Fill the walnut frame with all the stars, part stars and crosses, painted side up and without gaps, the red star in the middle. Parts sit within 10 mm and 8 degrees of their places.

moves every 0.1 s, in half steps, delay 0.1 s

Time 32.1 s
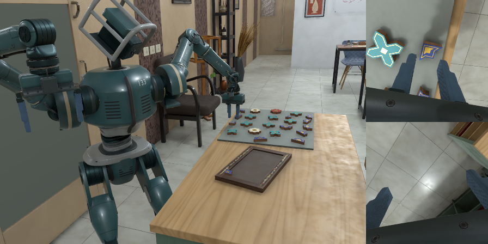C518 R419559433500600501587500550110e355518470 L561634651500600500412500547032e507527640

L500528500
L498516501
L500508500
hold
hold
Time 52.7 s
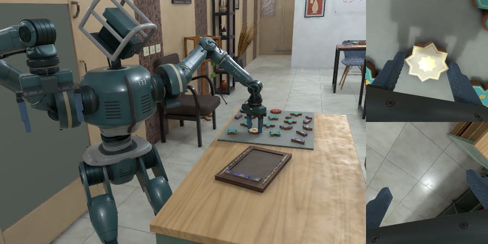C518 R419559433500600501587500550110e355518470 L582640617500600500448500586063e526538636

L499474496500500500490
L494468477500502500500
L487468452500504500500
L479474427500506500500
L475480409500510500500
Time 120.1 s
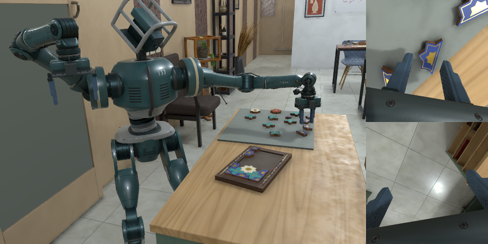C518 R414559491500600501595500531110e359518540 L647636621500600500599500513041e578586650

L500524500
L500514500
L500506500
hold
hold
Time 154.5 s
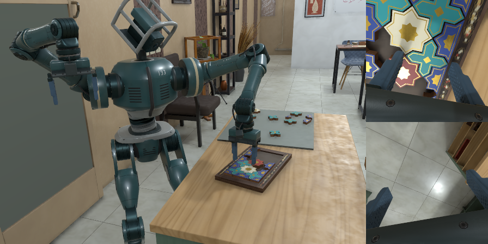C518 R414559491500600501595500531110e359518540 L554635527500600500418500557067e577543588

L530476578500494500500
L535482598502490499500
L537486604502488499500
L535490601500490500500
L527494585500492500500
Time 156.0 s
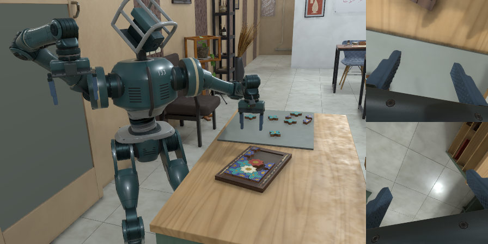C518 R414559491500600501595500531110e359518540 L573627593499600499407500538074e564598663

L529498611502490499500e412518562
L528500612502488499500
L525502612504488500500
L525502612504490500500
L525502612502490499500
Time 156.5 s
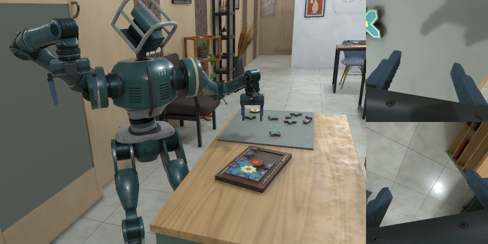C518 R414559491500600501595500531110e359518540 L580627623500600499404500528074e541602679

L523502613502488499500
L522504611503488501500
L520506608502490499500e455494514
L519510606502490499500e462502507
L515512592502490499500e474500504
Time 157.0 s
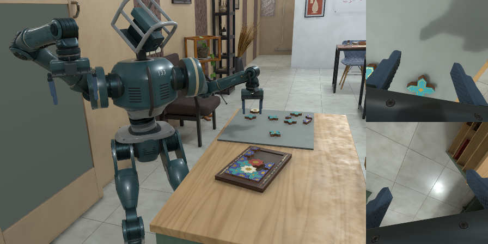C518 R414559491500600501595500531110e359518540 L586628653500600499402500518074e524600686

L514514579502492499500e482494504
L512514556502494499500e489494505
L507518538e492498503
L503514520
L501506506
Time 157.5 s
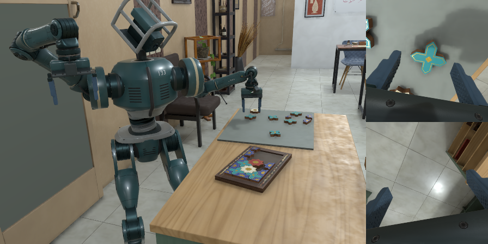C518 R414559491500600501595500531110e359518540 L589632671500600500401500512074e519600687

hold
hold
L497508502500498500500
L493518504
L493524504
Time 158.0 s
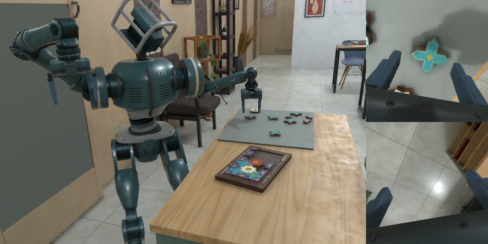C518 R414559491500600501595500531110e359518540 L588634672500600500401500512074e518600687

L497526502
L500520500
L500510500
L500504500
hold
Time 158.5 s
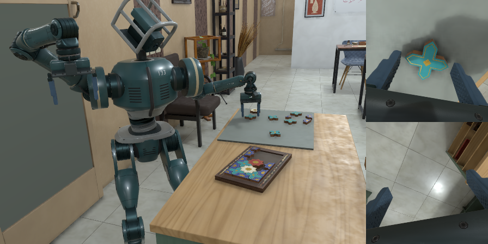C518 R414559491500600501595500531110e359518540 L588639673500600500401500511074e516602686

hold
L500500500500500500460
L500500500500500500460
L500500500500500500460
L500500500500500500460
L500500500500500500490
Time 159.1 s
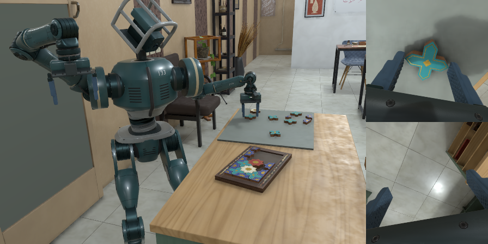C518 R414559491500600501595500531110e359518540 L588640673500600500401500511063e516602686

L500500500500500500490
L500498500500500500490
L500486500
L500474496
L496470472
L492472446500502500500e517504494
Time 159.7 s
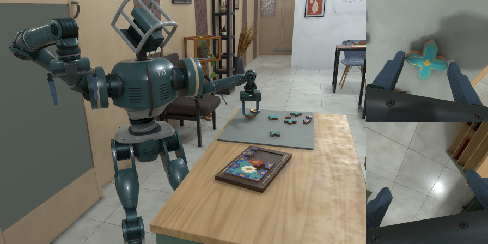C518 R414559491500600501595500531110e359518540 L587636672500600500401500511063e517601687

L488478420500506500500e524512490
L486482402500508500500e533512489
L487486395498510501500e543512485
L486488394498510501500e549514481
L486492394498510501500e556510480
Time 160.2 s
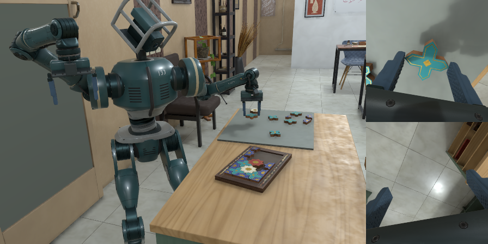C518 R414559491500600501595500531110e359518540 L584630648500600500402500518063e524603684

L487492395498510501500e563502480
L486492394498510501500e570496476
L487494392500510500500e578488470
L487494392498510501500e582470473
L484496392498510501500e587464465
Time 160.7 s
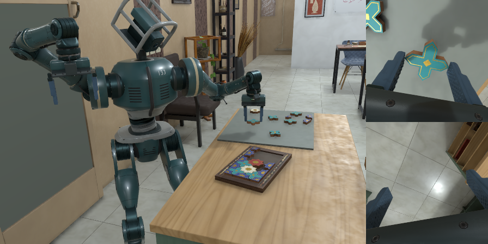C518 R414559491500600501595500531110e359518540 L581628619500600501404500527063e542603678

L484496395498510501500e587470451
L486496394497510499500
L487496392497510499500
L487498392498510501500
L487498392498510501500
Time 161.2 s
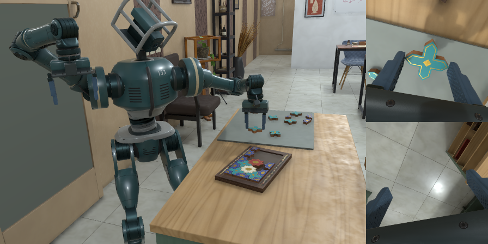C518 R414559491500600501595500531110e359518540 L576627589500600501407500536063e567593663

L487498392498510501500
L486498391497510502500
L486500391496510500500
L484502392497510499500
L486502394498510501500
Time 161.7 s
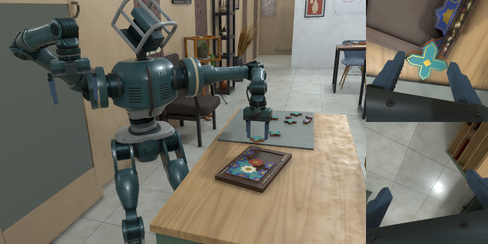C518 R414559491500600500595500531110e359518540 L573628560500600501410500545063e585568636

L486504391498510501500
L486506391497510502500e480428373
L486508394497510502500e469440378
L487508400497510499500e465460390
L489510415497510499500e469486413
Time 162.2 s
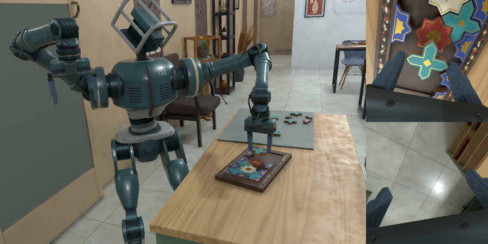C518 R414559491500600500595500531110e359518540 L569629532500600501415499552063e582545601

L490512431497510502500
L494516449
L497516469
L498510485
hold
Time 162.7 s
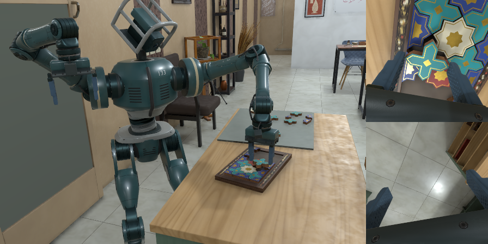C518 R414559491500600501595500531110e359518540 L567633518500600500417499556063e576544584

hold
hold
L503502501
L503504501
L500508500
L500510500
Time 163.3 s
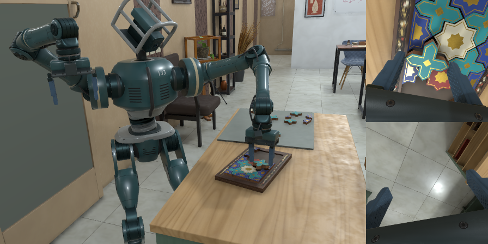C518 R414559491500600501595500531110e359518540 L567634518500600500417500556063e576545584

L500512500
L500512500
L500510500
L500510500
L500508500
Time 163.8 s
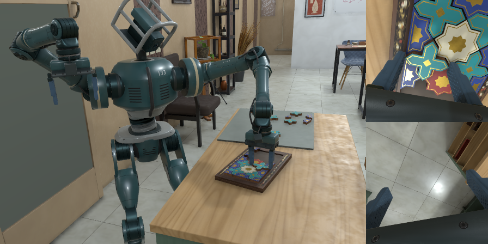C518 R414559491500600501595500531110e359518540 L567637518500600500417500556063e576546583

L500504500500500500510
L500500500500500500504
hold
hold
hold
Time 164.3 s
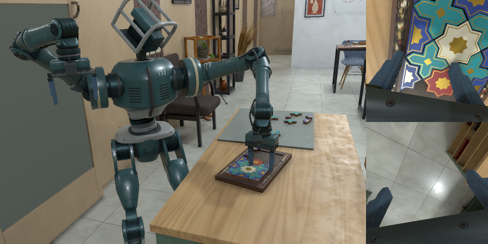C518 R414559491500600501595500531110e359518540 L567638517500600500417500556067e576546583

L500490500
L500478504
L507470526
L518470552500498500465
L529474576502494499500e520476574
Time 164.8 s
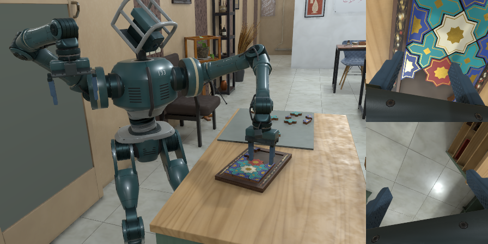C518 R414559491500600501595500531110e359518540 L568633520500600500417500556067e577544586

L531480591502492499500e521482591
L533484598500492500500
L535488601500492500500
L535488601502492499500e522558626
L535488598502492499500e514600625
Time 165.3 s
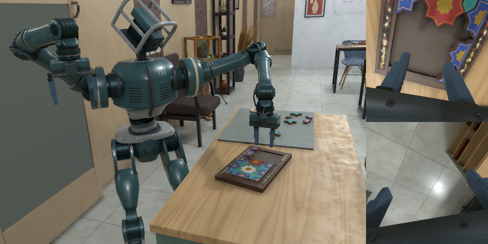C518 R414559491500600501595500531110e359518540 L576628544500600499414500551049e583544614

L531492587502492499500e503640614
L522496569502494499500e489660580
L520496563503494498500e476640555
L526496580504492500500e462610557
L531494596503492501500e454580566
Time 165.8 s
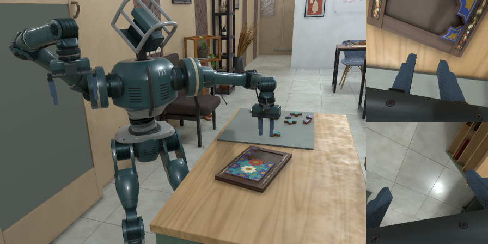C518 R414559491500600501595500531110e359518540 L583626565500600499411500546032e582580640

L535494605503490498500e451546573
L535494605503490498500e451520576
L535492605502492499500e449508574
L535492605503492501500e449514562
L535492605504490500500e450520548
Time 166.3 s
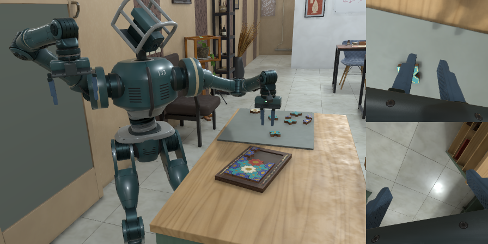C518 R414559491500600501595500531110e359518540 L592624595500600499408500538032e569594660

L535492605503490498500e449518543
L534494604502492499500e453510541
L535494605503492501500e456500539
L535494605503492501500e461492536
L534494604502492499500
